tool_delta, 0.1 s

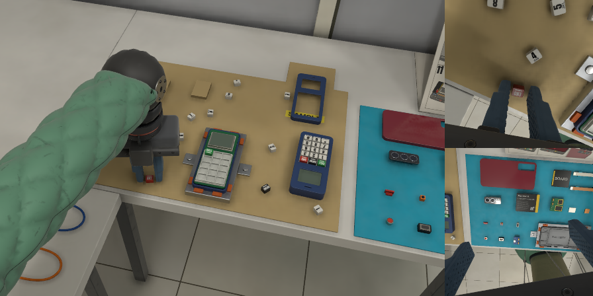R 424 348 530, 0 100 0, 100 0 8, 110. L -113 637 471, 0 100 0, 100 0 5, 21. Base. Camera 1458, 1 77 64, 100 -2 0

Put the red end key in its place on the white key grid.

R500500500500500500500 L500500500500500500490 B500500500
